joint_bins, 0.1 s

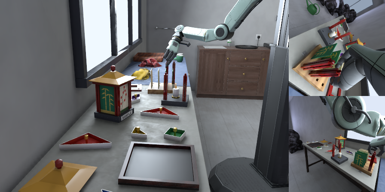R joints 54 29 65 44 -99 -132, 533 -362 177, 43 -11 -90, 25 97 0, 17, tips 19 31 148, 20 82 150, 8 52 89, -13 48 80. Torso joints 826. Base. Camera 943 1405 515, -13 -94 -30, -99 14 0

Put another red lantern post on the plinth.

128 128 128 128 128 128 38 128 128 128 128 128 128 128 128 128 128 128 128 128 128 128 128
